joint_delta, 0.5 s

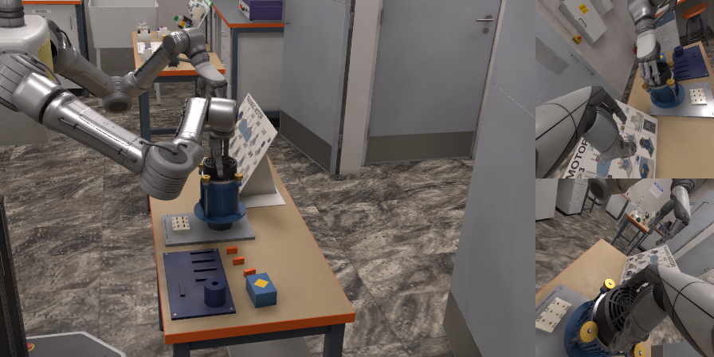R joints 54 39 -59 111 72 -59 -10, 573 4 217, 2 2 -100, 10 99 3, 92, tips 9 -5 134, 26 102 135, 7 105 135, -12 102 131. L joints 29 38 -6 121 64 -97 -6, 589 253 306, 0 -1 -100, -62 78 0, 26, tips 14 -22 134, 16 -80 135, 7 -47 80, -11 -43 71. Torso joints 854. Base. Camera 335 -1644 963, 21 88 -43, 98 -22 4

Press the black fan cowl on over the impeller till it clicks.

R496493493485499503491485t502553498i498469499m499480499r500492501 L501500499496500501498499t500500500i500501500m500500499r500500500 B500500500
